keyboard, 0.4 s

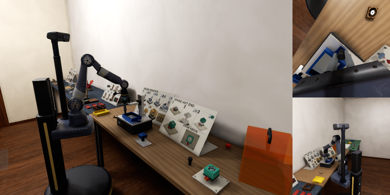R -192 507 1440, -1 100 0, -11 0 99, 24. Base. Camera 649, 0 27 96, 100 1 0

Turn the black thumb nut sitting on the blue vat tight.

> w1 e50 x24
